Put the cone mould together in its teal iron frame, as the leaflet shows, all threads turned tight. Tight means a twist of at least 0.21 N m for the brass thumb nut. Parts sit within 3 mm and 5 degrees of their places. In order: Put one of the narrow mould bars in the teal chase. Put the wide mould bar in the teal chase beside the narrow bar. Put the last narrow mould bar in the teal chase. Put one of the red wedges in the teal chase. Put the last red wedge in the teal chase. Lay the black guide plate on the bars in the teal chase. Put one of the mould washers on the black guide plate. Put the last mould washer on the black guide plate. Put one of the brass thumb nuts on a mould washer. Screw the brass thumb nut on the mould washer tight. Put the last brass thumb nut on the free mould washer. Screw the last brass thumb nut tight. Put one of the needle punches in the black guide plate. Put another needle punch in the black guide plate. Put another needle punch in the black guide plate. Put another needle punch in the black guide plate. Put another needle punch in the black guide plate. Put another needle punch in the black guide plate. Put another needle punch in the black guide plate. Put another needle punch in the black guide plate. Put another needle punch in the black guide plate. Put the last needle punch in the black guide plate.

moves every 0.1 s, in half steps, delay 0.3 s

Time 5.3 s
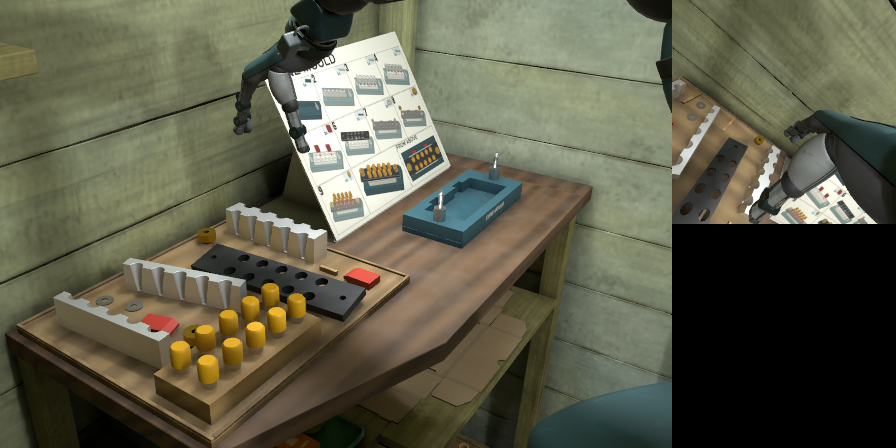C526 R478572469500600500424500565096t515488623i521606624m504606625e570510396

hold
R500496500
R500486500e500486500
R500472500e500470500
R502458500e500458500
R502450500e500456500
R500446500e500456500
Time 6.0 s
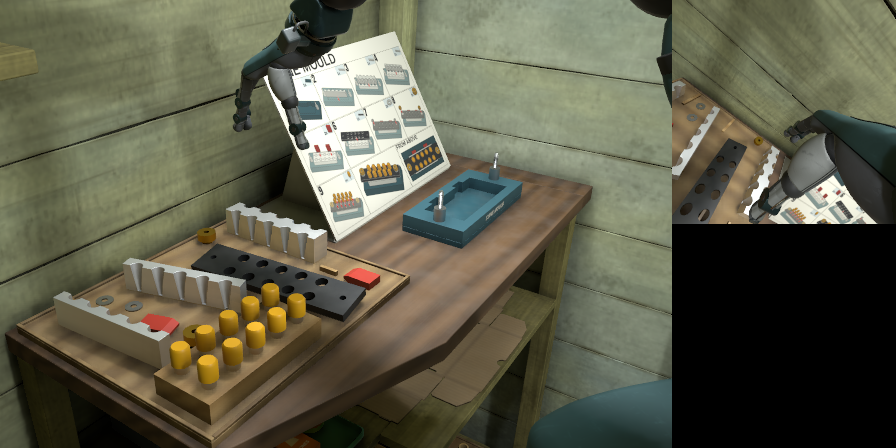C526 R478570469500600500424500565096t515488623i521606624m504606625e570509396

R500452500e500458500
R500458500e500458500
R500460500e500458500
R500458500e500458500
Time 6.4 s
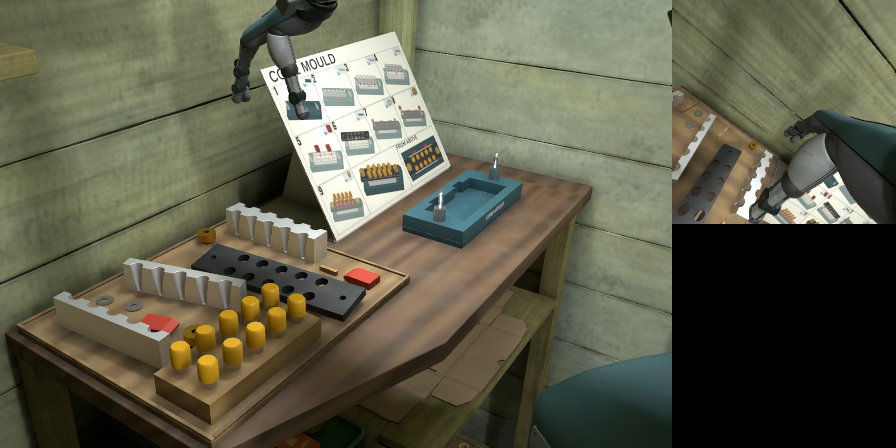C526 R478559469500600500424500565096t515488623i521606624m504606625e570500396

R500460500e500458500
R500458500e500458500
R502458500e500458500
R502456500e500458500
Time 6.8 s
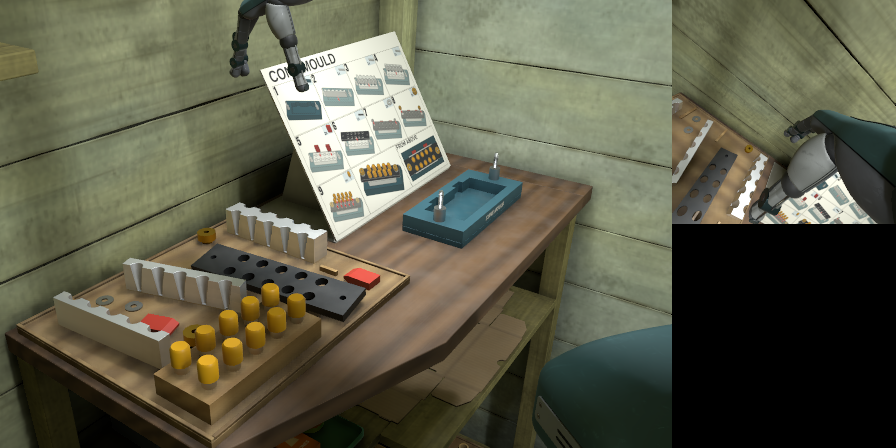C526 R478551469500600500424500565096t515488623i521606624m504606625e570491396

R500460500e500458500
R500464500e500458500
R500474500e500462502
hold
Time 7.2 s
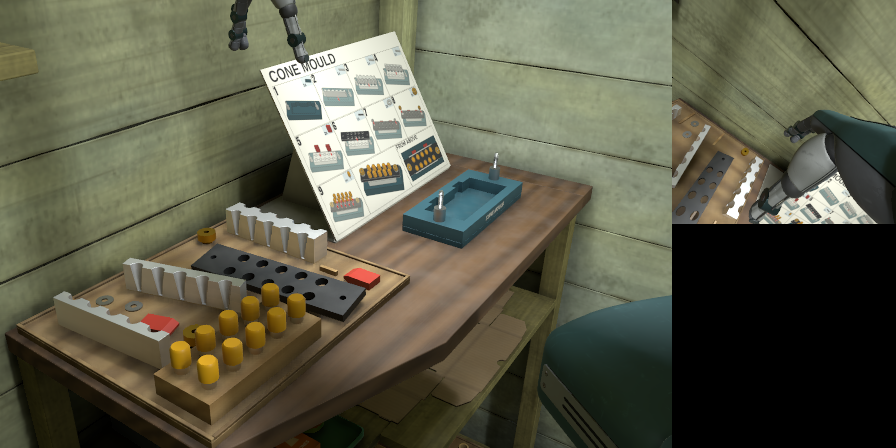C526 R478542469500600500424500565096t515488623i521606624m504606625e570482396

hold
hold
hold
hold
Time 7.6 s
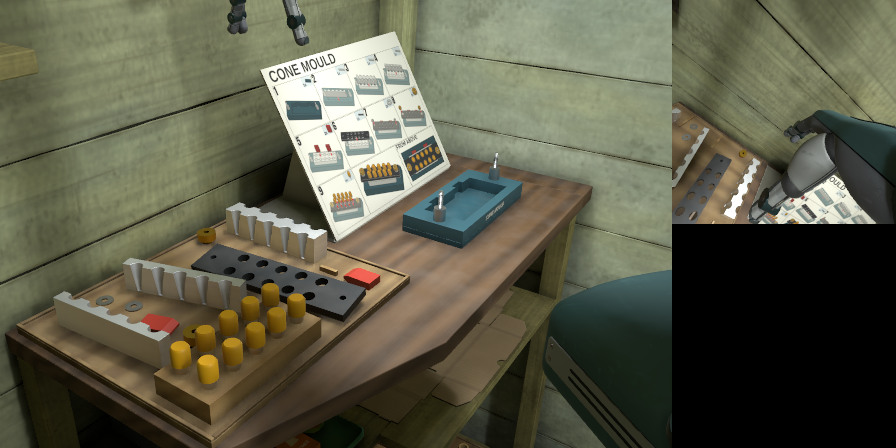C526 R478538469500600500424500565096t515488623i521606624m504606625e570475396

hold
Ri499500500m500495500
Ri497500500m500471496
Ri495500500m501447477
Ri495500500m502448460
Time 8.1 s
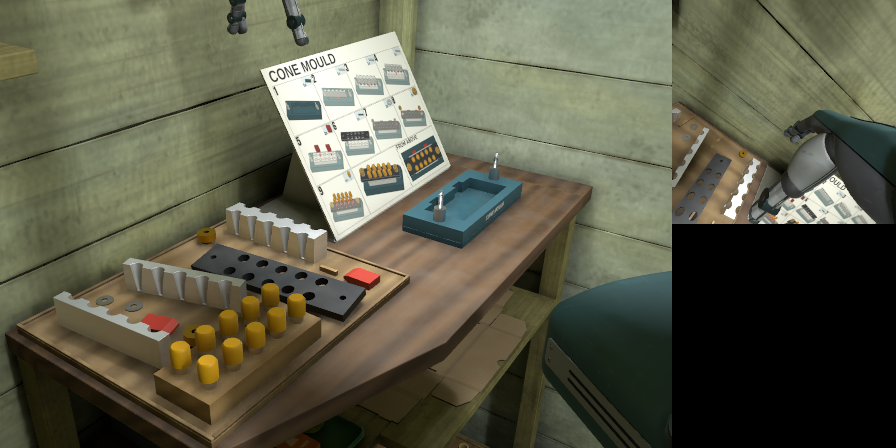C526 R478537469500600500424500565096t515488623i521606624m504606625e570475396

Rm502469456
Rm501489471
hold
hold
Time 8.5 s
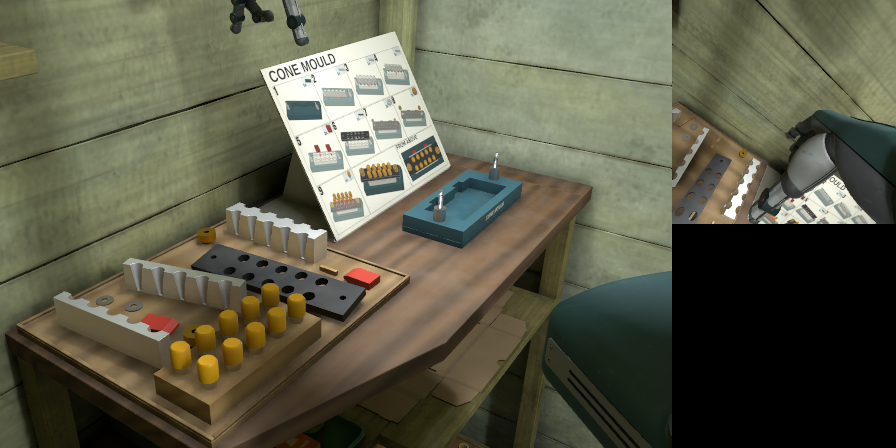C526 R478537469500600500424500565074t515488623i516605624m505549595e570475396

hold
R504506476500498500500t500503501i500494501
R508512450500494500500t500511502i500483502
R513518421500490500500t500511501i500484501
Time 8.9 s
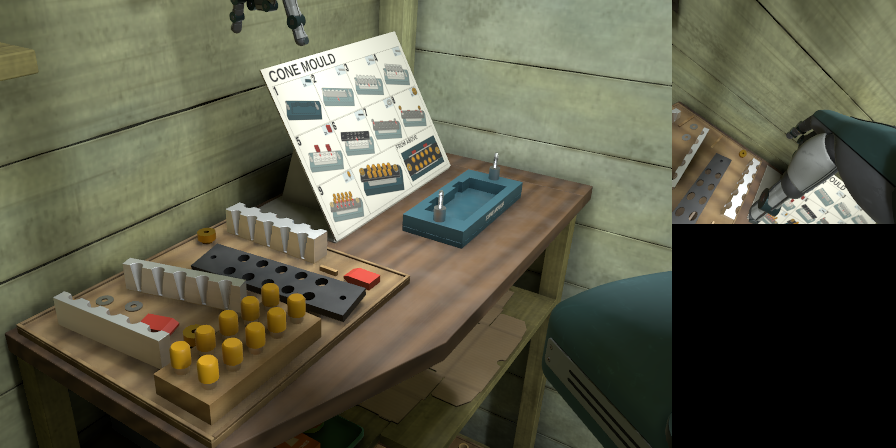C526 R478537469500600500424500565072t515488623i515605624m506543575e570475396

R515524403500488500500t500513500i500487500
R517528395500486500500t500510500i500489500
R518528391500484500500t500511500i500487500
R516530389498482500500t500512500i500488500
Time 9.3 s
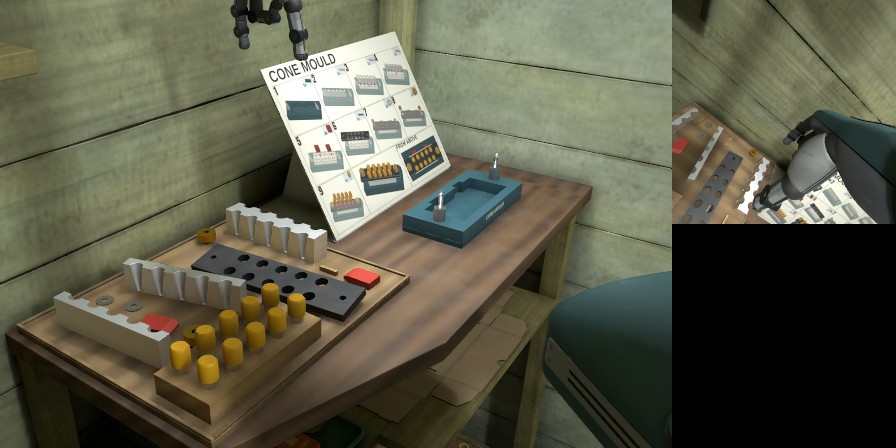C526 R480541458500600500421500561053t515498625i515589625m506543575e574472391

R514530388499482498500t500510500i500488500
R514530388498480500500t500510500i500495500
R514528388498480500500t500509500i500496500
R515528386498478500500t500505500i500499500
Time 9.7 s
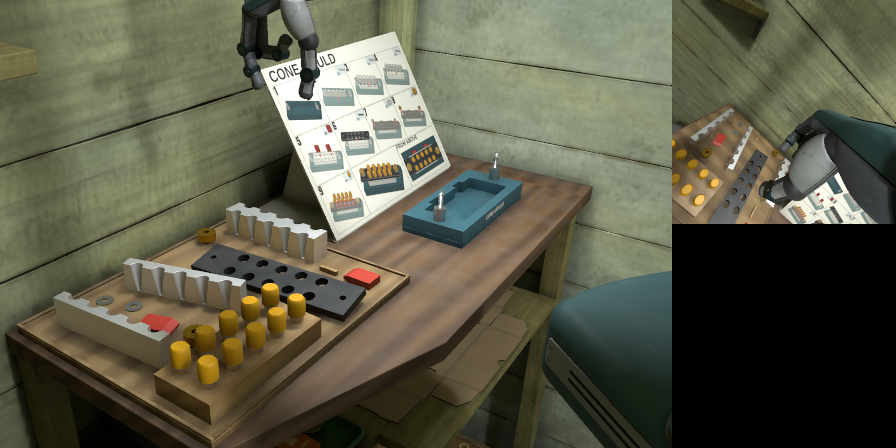C526 R485547435499600500414499552032t515512625i515575625m506543574e583468381

R515528386498478500500t501506499i501489498m500500499
R513530386498476500500t500504500i500498500m501500500
R513530384498476500500t501511498i501491498m500500499
R513528384498474500500t499501500i499504501m500500501
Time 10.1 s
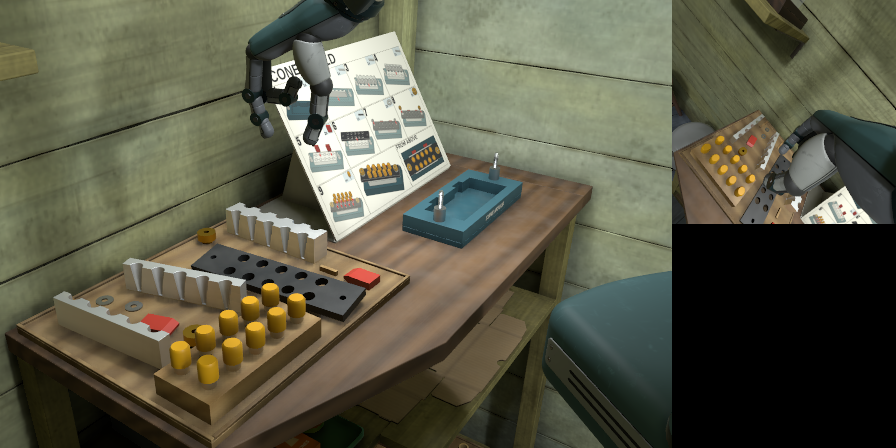C526 R488553413500600500408500538020t515521625i515570625m506543574e591466375

R515528384498474500500
R515530384498472500500
R516530382498472500500
R514528382498470500500
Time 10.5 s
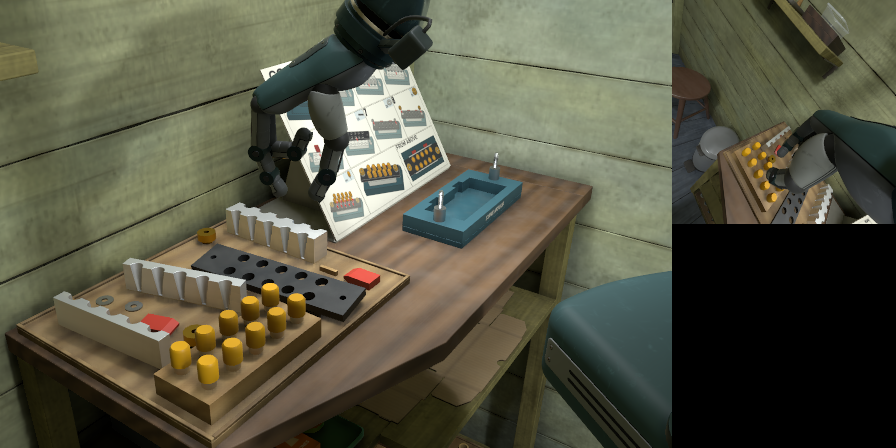C526 R492559391500600500402500521012t516528624i516565625m506543574e597466372

R516528382498470500500
R516530382498470500500
R516530380498470500500
R516528380498468500500
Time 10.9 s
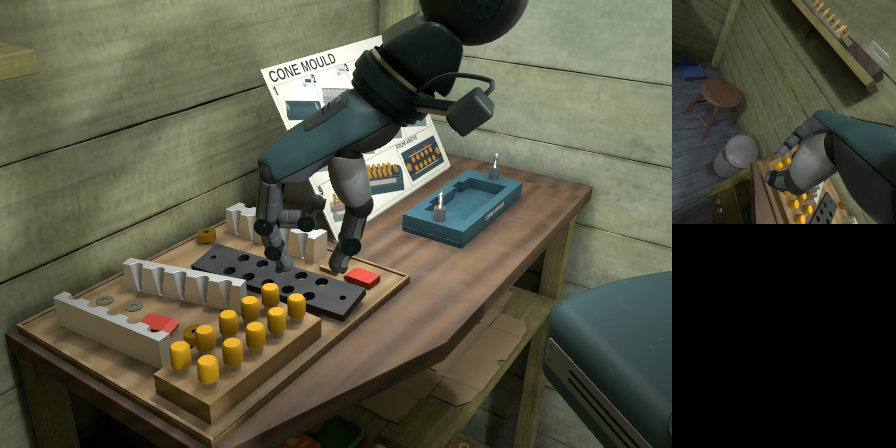C526 R496565368500600500400500500016t515525624i515568626m506543575e599466371

R516528380498468500500
R517528385498470500500
R516526391498474500500
R515520413498480500500
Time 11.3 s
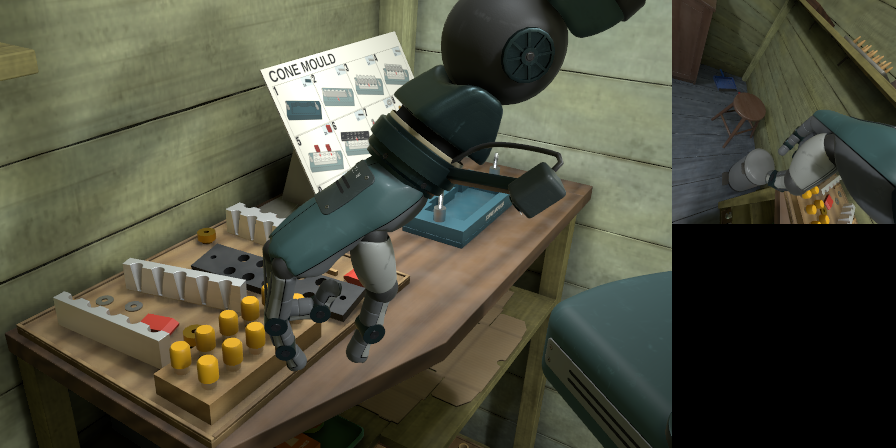C526 R499572345500600501402500478016t515525624i515568626m506543575e596466370

R511514437498486500500
R507508463
hold
hold
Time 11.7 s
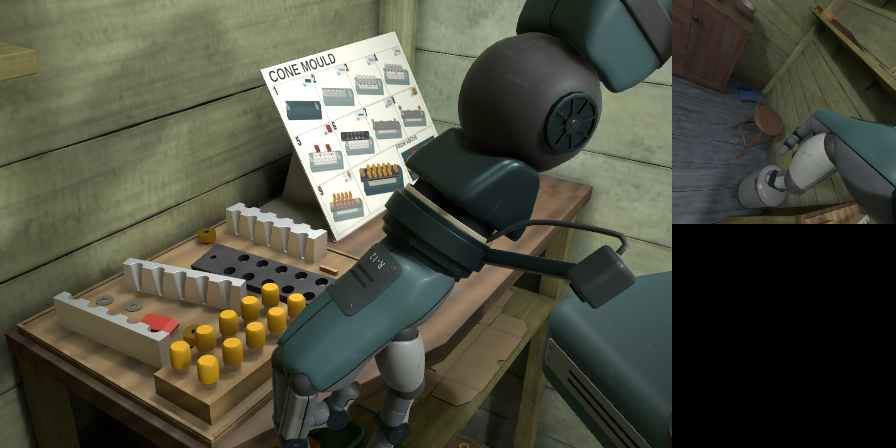C526 R502577327500600500408501462016t515525624i515568626m506543575e590466367

hold
hold
hold
B501500497
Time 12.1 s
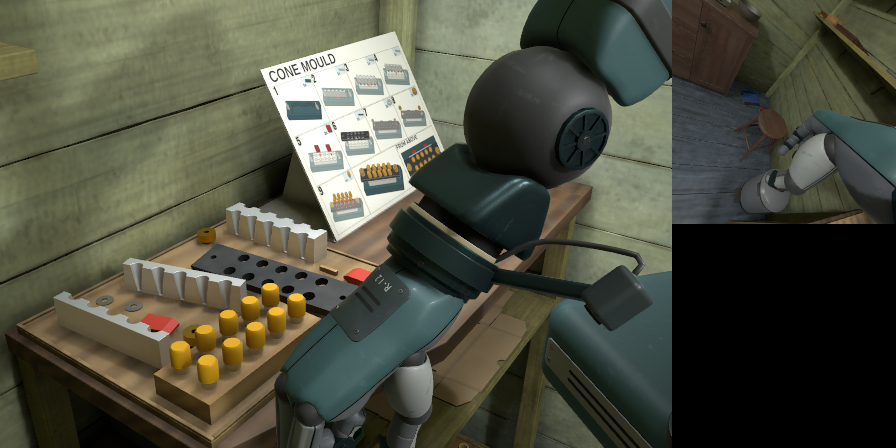C526 R503577324501600500408500460016t515525624i515568626m506543575e588467366

B504500489
B508500477
B512500464
R500498502 B516499452
R500498502 B519499442
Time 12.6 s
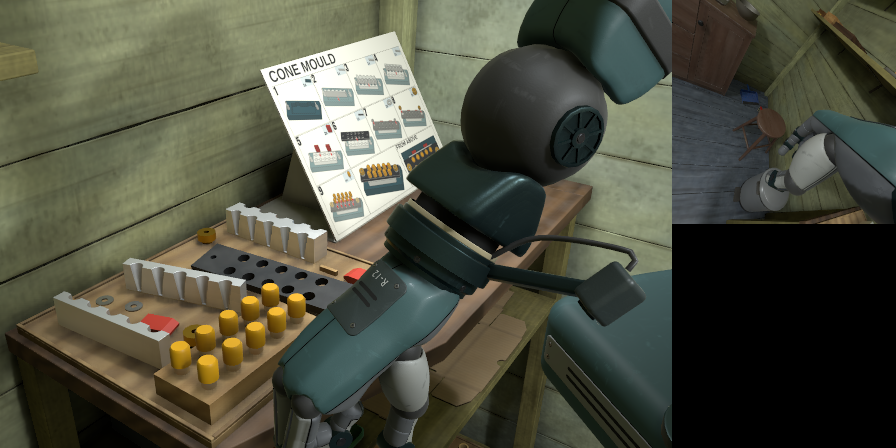C526 R502577326501600500408500462016t515525624i515568626m506543575e588467367

B522499435
B524498429
B526498423
R501500502 B527498421
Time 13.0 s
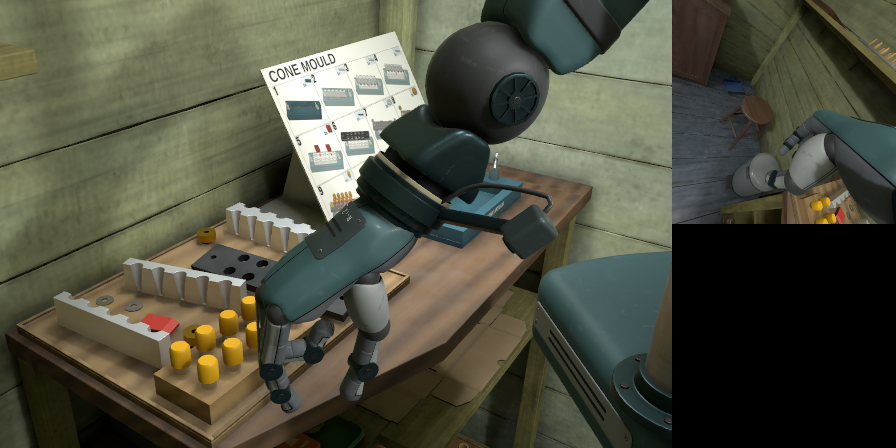C526 R497577349501600500403500476016t515525624i515568626m506543575e589467375

B527498421
B527498422
B526498425
B524498431
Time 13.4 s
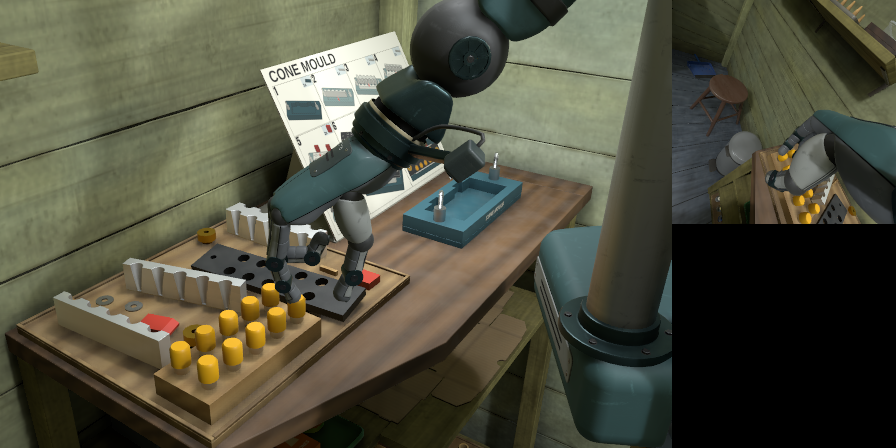C526 R497577384500600499400500498016t515525624i515568626m506543575e591467388

B521499438
B518499447
B514499456
R500500500 B511499468
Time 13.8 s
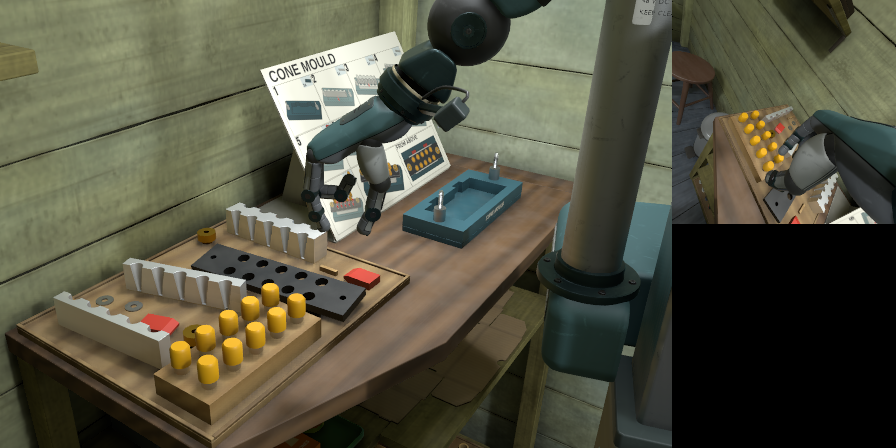C526 R504577416500600499402500520016t515525624i515568626m506543575e597467401

R499500498 B507499480
B502500492
R499500498 B492500496
B479500494
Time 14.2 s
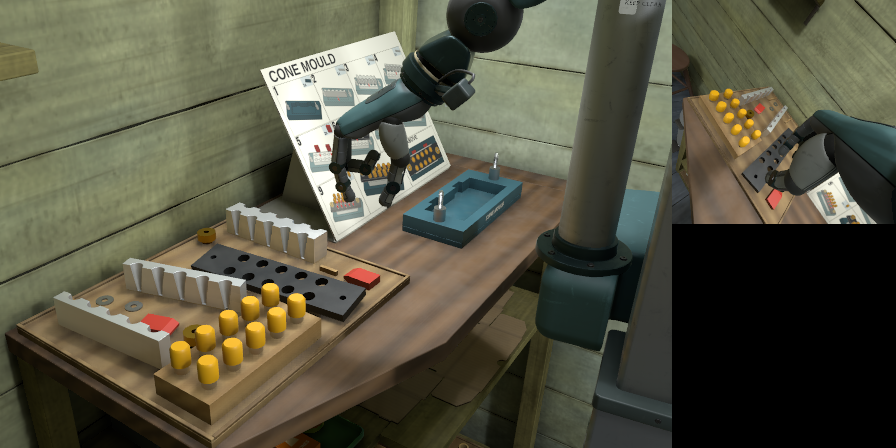C526 R510577433500600499405500531016t515525624i515568626m506543575e602467408

B466500488
B454500482
B445501479
R500500500 B439501476
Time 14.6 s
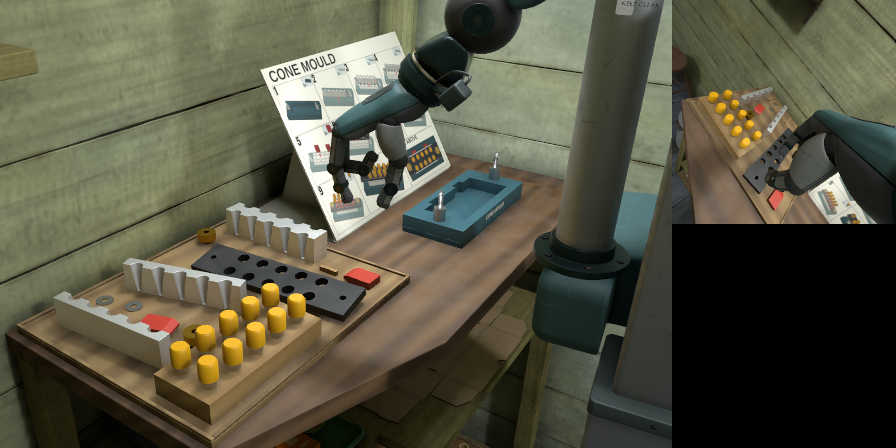C526 R508577430500600499405500532016t515525624i515568626m506543575e601467405

B437501477
B437501478
B440501479
B447501481
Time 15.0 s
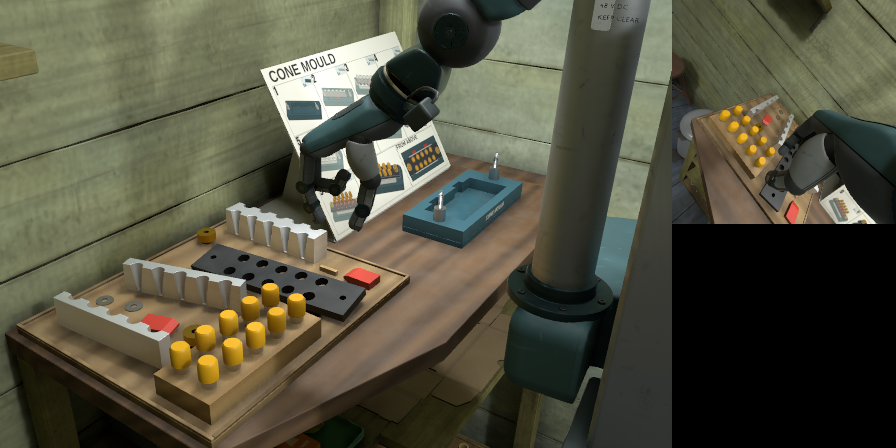C526 R499577415500600499407500538016t515525624i515568626m506543575e591467386

B457501485
B470500490
B483500495
hold
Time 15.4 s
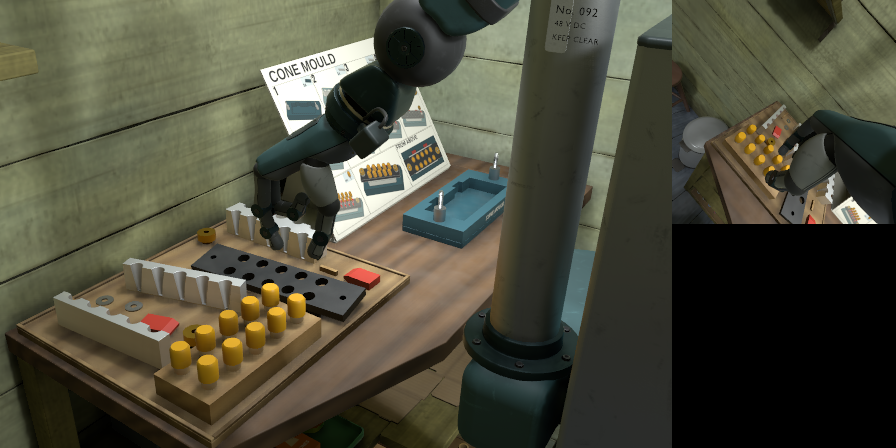C526 R489577400500600499410500543016t515525624i515568626m506543575e579467365

hold
hold
hold
R481508510490512498500 B500500500
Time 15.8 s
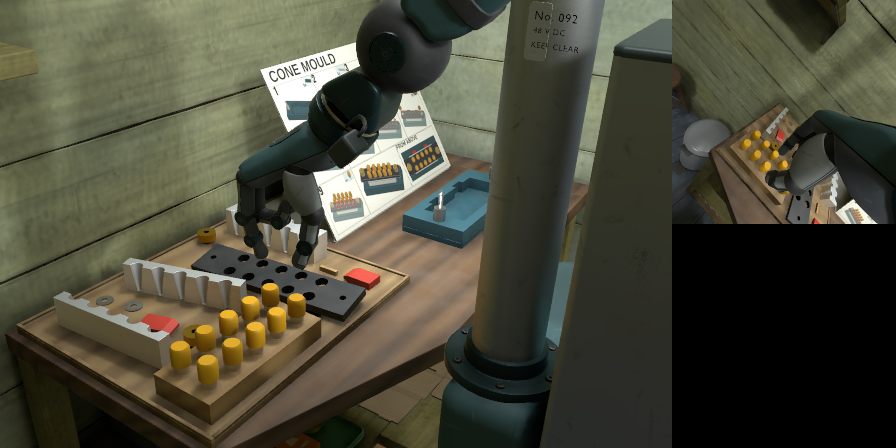C526 R487577397500600499411500545016t515525624i515568626m506543575e574467358

R462516522479528495500
R443524534469540493500
R432528537463550491500
R427532540464556489500
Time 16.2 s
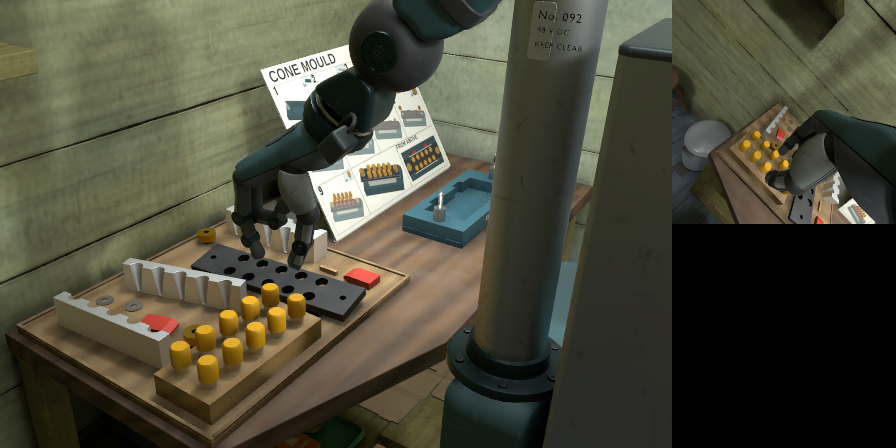C526 R485578398501600494413504550016t515525624i515568626m506543575e572467359

R426534542464556487500
R426534542468558486500
R429532541470560487500
R429532541473560485500
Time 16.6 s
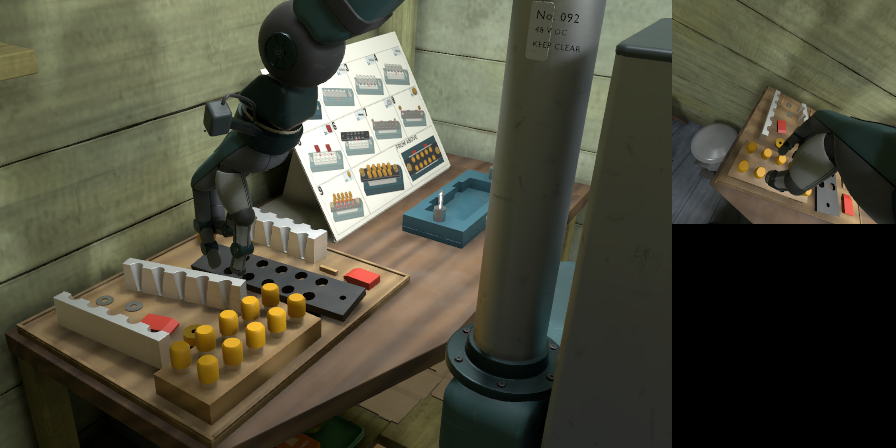C526 R470584404502595468438526574016t515525624i515568626m506543575e555473369

R427532540475560484500
R425534540478560480500
R425532538480562479500
R426532536484560480500
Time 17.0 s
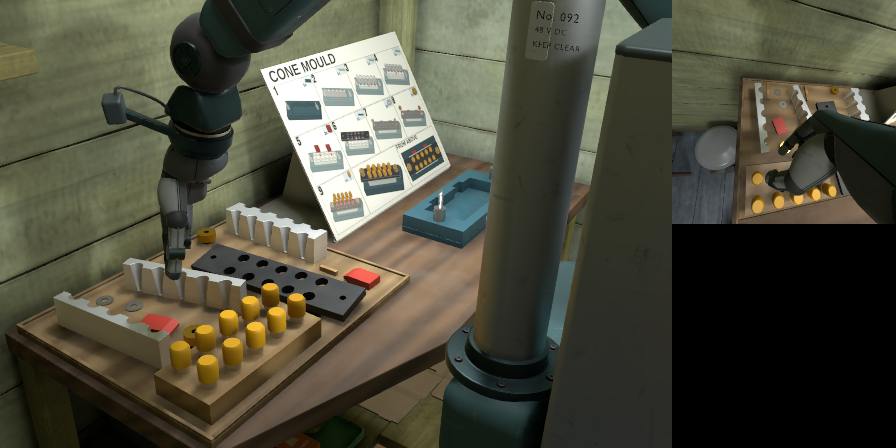C526 R454591412494586449477549584016t515525624i515568626m506543575e537485378

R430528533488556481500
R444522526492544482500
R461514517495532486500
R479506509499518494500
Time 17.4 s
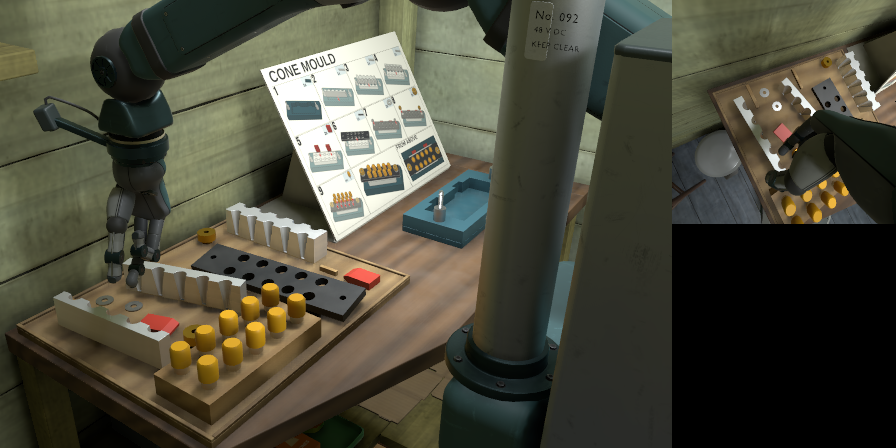C526 R438598419483580442522560577016t515525624i515568626m506543575e521506387

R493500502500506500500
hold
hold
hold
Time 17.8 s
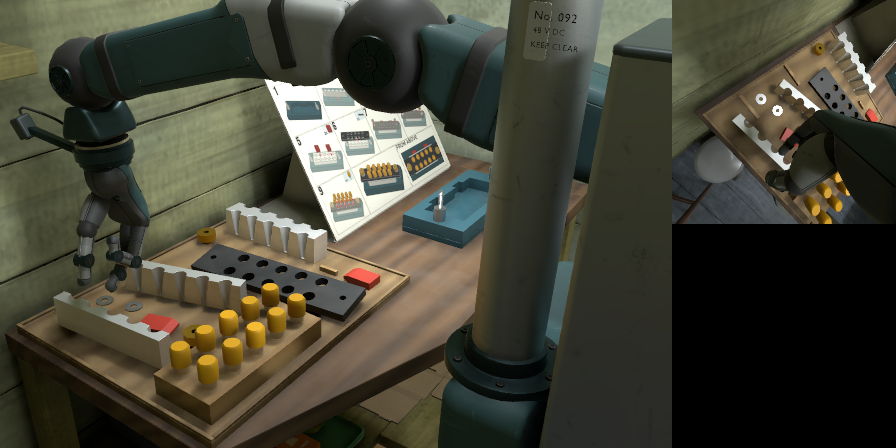C526 R431601423478580444542560568016t515525624i515568626m506543575e512528390

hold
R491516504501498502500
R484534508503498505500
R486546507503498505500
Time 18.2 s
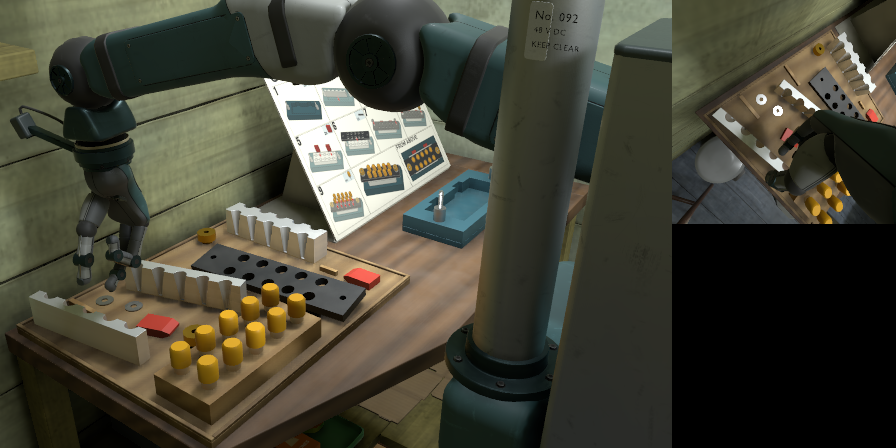C526 R431601423478580444542560568016t515525624i515568626m506543575e512527390

R493544502
R498538500
R500532500
R500528500
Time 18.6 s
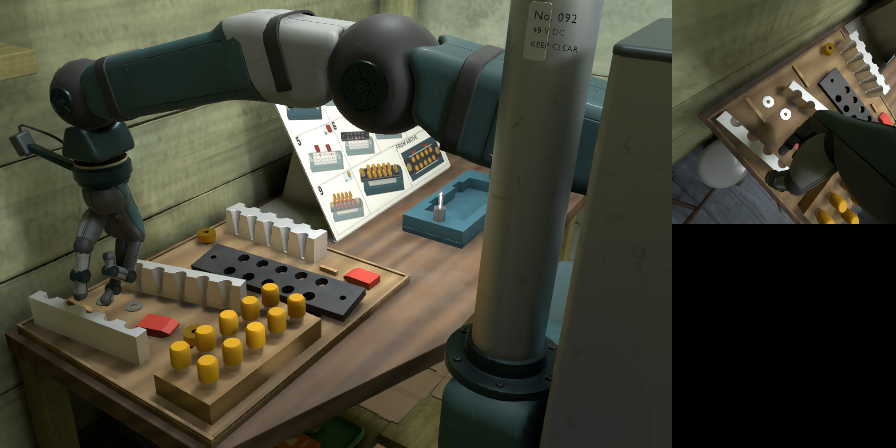C526 R428608424477580444539560570016t515525624i515568626m506543575e511532391

R502524500
R500514500
hold
Rt501502500
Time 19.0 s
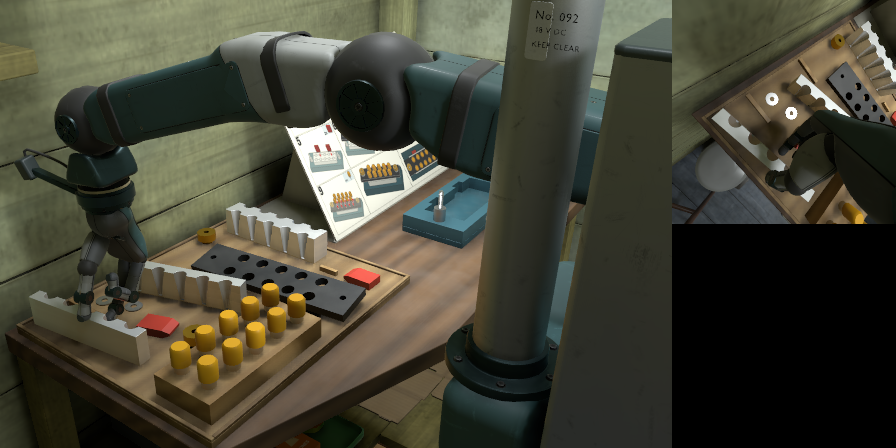C526 R428615424477580444539560570016t515525624i515568626m506543575e510536391

hold
Rt501502500i500494500
Rt500501500
Ri500494500
Ri500494500
Ri501494500
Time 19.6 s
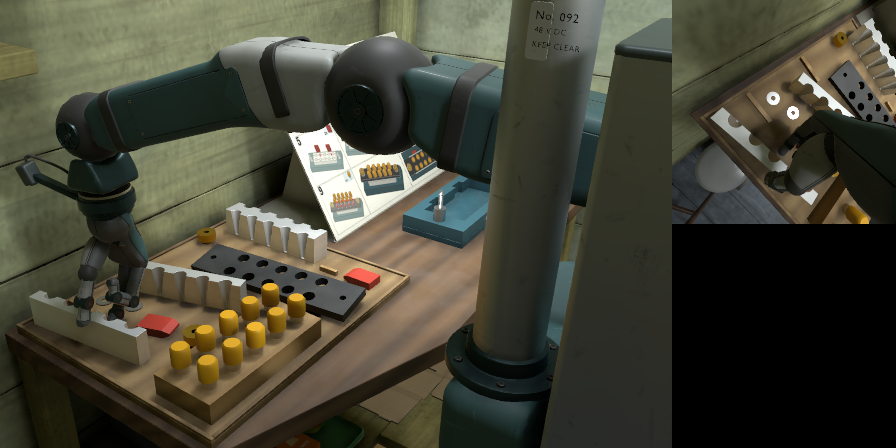C526 R428616424476580444539560570017t515523625i515567626m506543575e510537391

Rt500504499i500497499
Rt501510498i501492497m500500498
Rt501516496i502488495m500500497
R500496500t501517496i502486495m500500497
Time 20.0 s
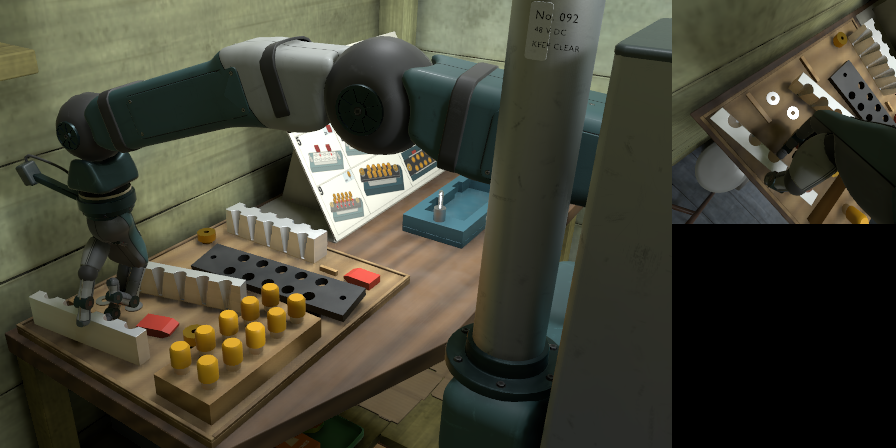C526 R428616424476580444539560570014t515523625i515561626m506543575e510537391

R500482500m500500497
R500464498m500500497
R500452498i503486495m500500497
R500446500m500500497
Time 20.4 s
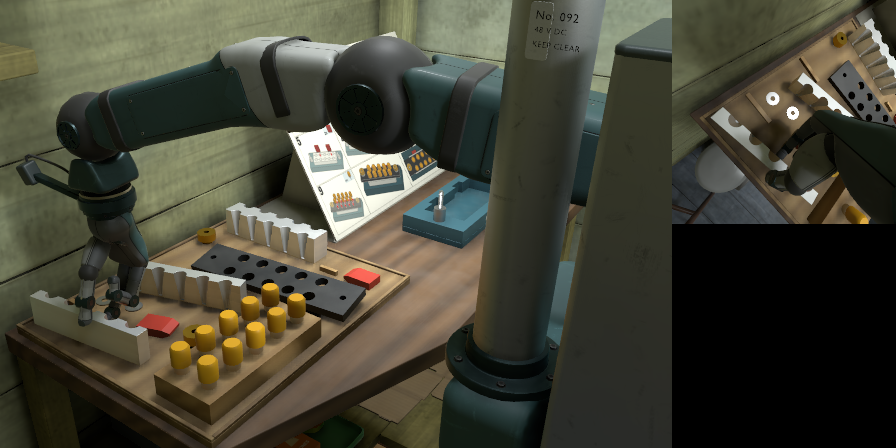C526 R428616424476580444539560570011t515526624i516559625m506543572e510537391

R503444503500498500500
R508442502501494502500m500500497
R526442504502484507500
R548444507505472512500i501486495m500500497
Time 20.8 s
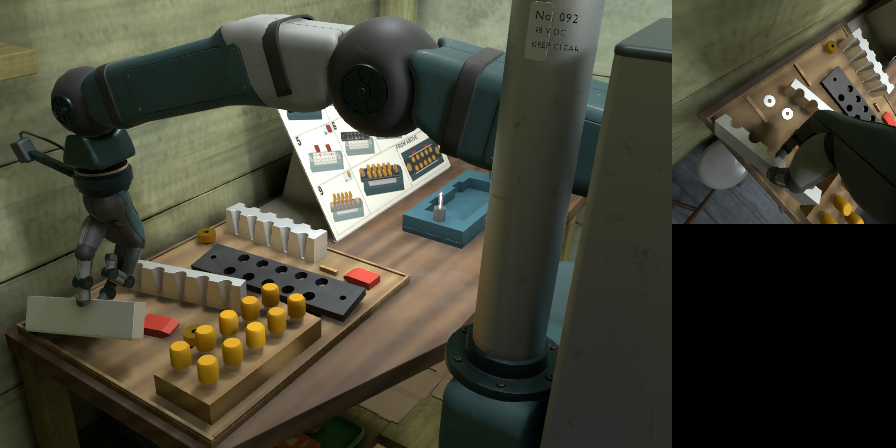C526 R428607424476580444539560570006t516530624i517558625m506544569e511532391

R575458512510458517500
R596472513516446520500t501511497m500501498
R608480511522438522500
R613484510526438519500
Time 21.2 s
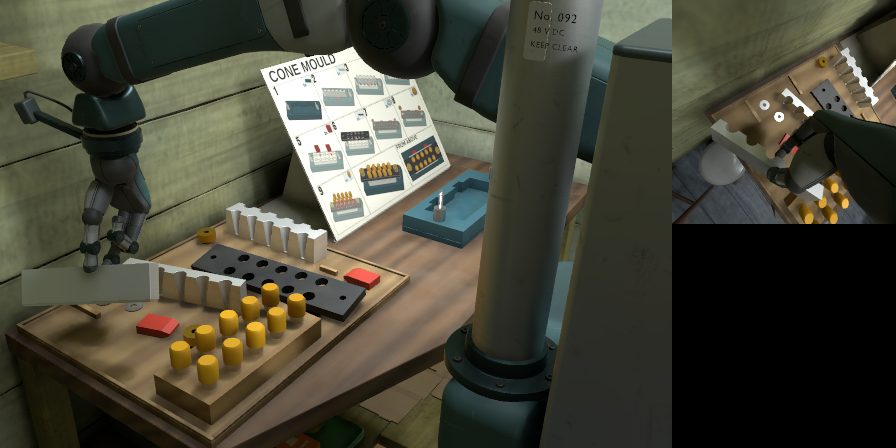C526 R433596424479580444528560575006t516529624i517558625m506544566e516517390

R613484510529438515500
R611486510533440510500t500510498m500500499
R609490510537440509500
R607490507540444505500t499497502i499506504m500499511
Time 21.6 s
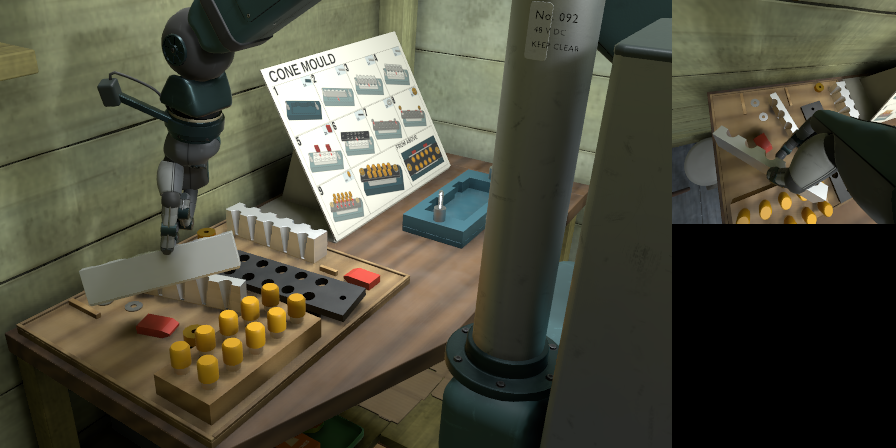C526 R455591428489586450485549586000t516533623i517552623m506545564e534492387

R571492505526464502500t500499502
Rt499501501i499502502
Rt500503501i500498500
Rt500505501
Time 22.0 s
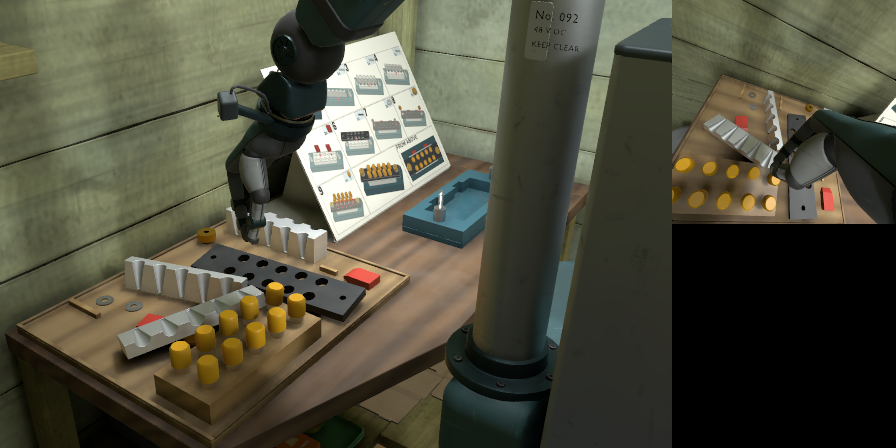C526 R478589430500596472446523581000t515537623i517550623m507544565e551478380

R502500500t500504500
hold
Rt500508497i501492497m500500499
R498500500t501507497m500500498
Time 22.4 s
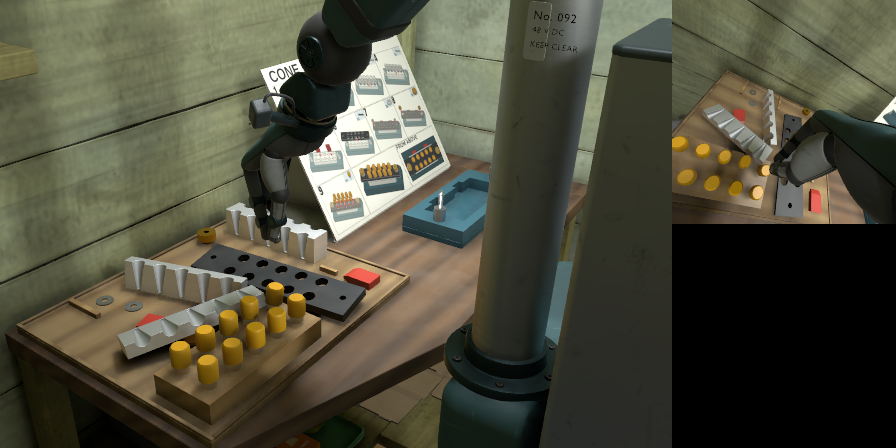C526 R481589431502597476441520578000t515538625i517552625m506544574e553476379

R494504499t501496500i500503501m500500499
R490508498500502502500t500481501i498521502
R484512498498504501500t500474501i498528501m500500501
R482514496t500477500i499525499
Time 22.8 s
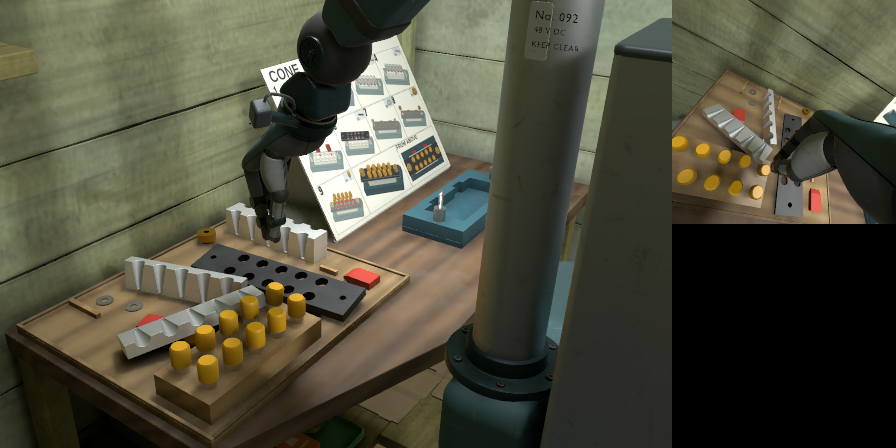C526 R481589431502597476441520578000t515540624i517551625m506544573e553477380

R479518495498502501500
R474520496497504503500
R470522497497506503500
R468524496495506503500
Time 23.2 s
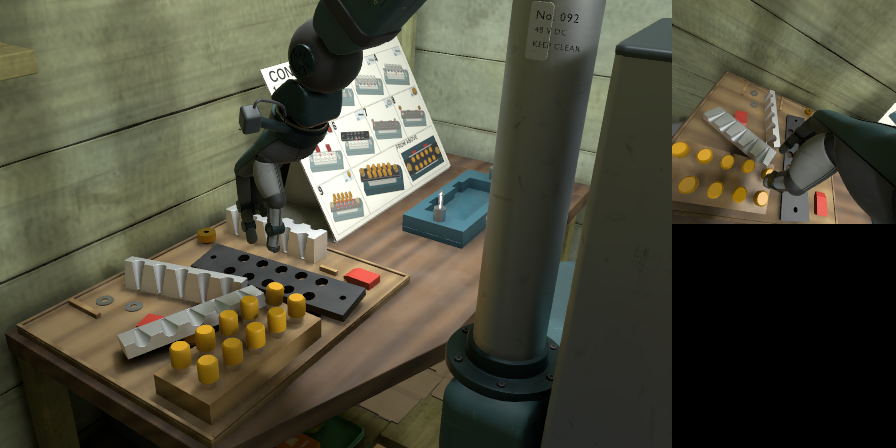C526 R478591430501597475442521579027t515517625i515576627m506544574e550478381

R466526494495506503500
R466526494497506503500
R466524494497504503500
R468524495497504503500
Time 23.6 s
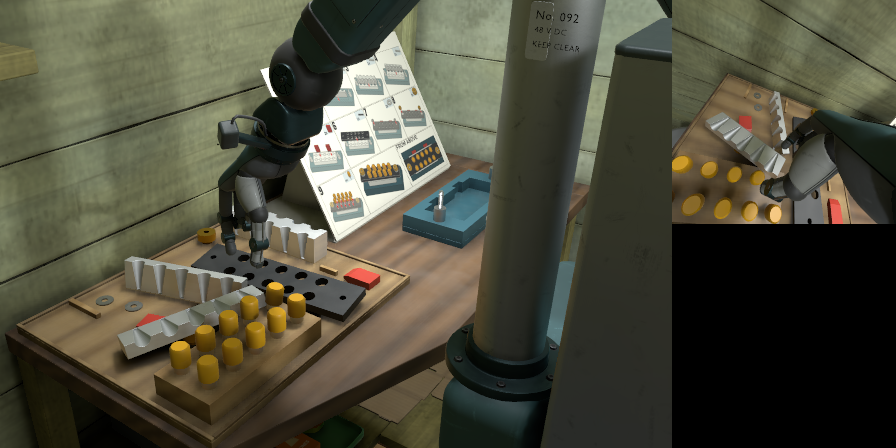C526 R472596430498596472445522580035t515512625i515581626m506544574e545482383

R468524495497506503500
R470522495497506503500
R474520496498506501500
R478516497498504501500
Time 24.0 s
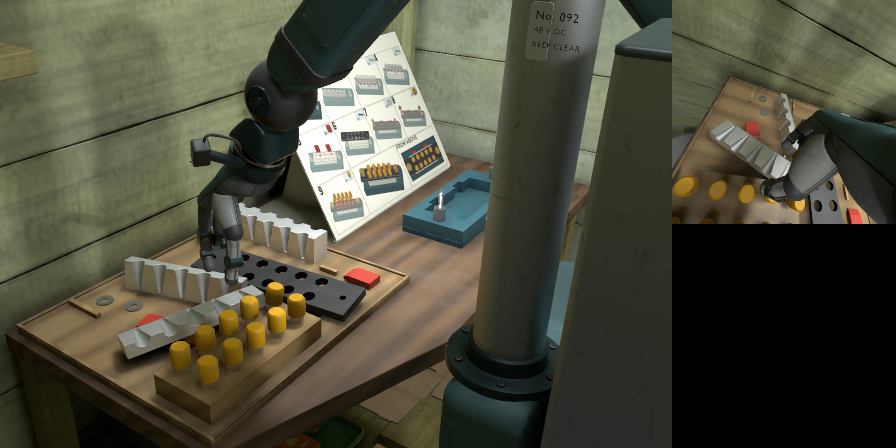C526 R465601428495595470447523582035t515512625i515581626m506544574e540486385

R482514496498504501500
R484512496
R490508498500502502500
R494506499
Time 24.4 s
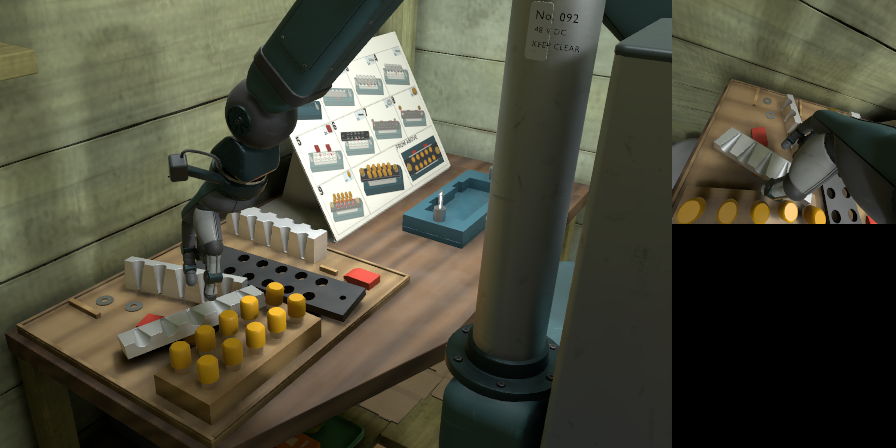C526 R459606427493594467450525583035t515512625i515581626m506544574e535490386

R496502499
hold
hold
R499516504499502498500
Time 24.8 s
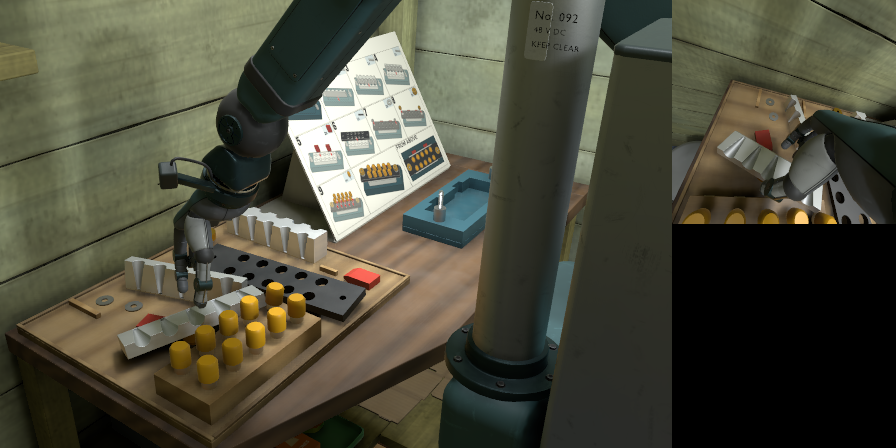C526 R457607427491594467451525583035t515512625i515581626m506544574e533492387

R498530508497504497500
R499532506497504497500
R504524501
R505520497
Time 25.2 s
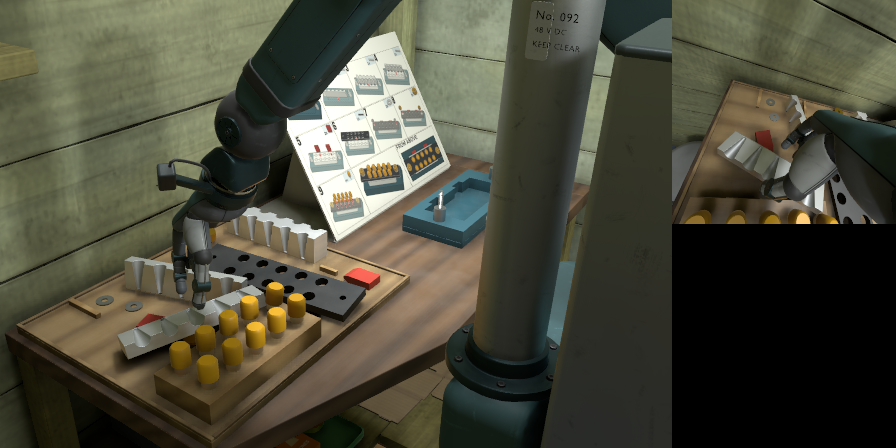C526 R456609427491594466451525584035t515512625i515581626m506544574e533493387

R505518495
R505518495
R505518497
hold
